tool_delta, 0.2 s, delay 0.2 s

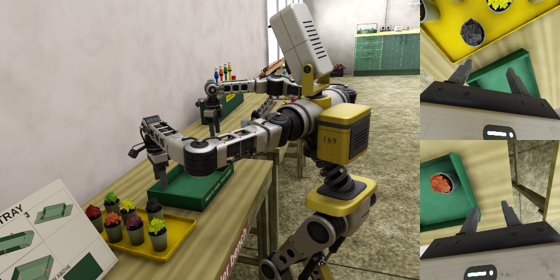R -18 492 1431, 0 100 0, 41 0 91, 50. L -221 517 1025, 0 100 0, -41 0 91, 77. Base. Camera 1454, -3 35 94, 100 9 0

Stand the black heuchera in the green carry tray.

L545448501501500500500 B500500500
